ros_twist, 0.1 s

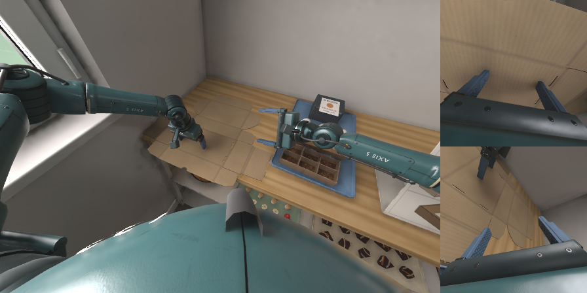R 550 -99 954, 55 73 -41, 53 7 85, 100. L 532 168 857, 23 -8 -97, 33 94 0, 100. Base. Head 6 50. Camera 106 8 1354, 64 7 -77, 10 -99 0

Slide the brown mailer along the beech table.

right_twist: {linear: {x: 0.000, y: 0.000, z: 0.000}, angular: {x: 0.00, y: 0.00, z: 0.00}}
right_gripper: {position: 0.100}
left_twist: {linear: {x: -0.053, y: 0.017, z: 0.001}, angular: {x: 0.00, y: 0.03, z: 0.02}}
left_gripper: {position: 0.100}
cmd_vel: {linear: {x: 0.000, y: 0.000}, angular: {z: 0.00}}
head: {pan: 0.00, tilt: 0.00}
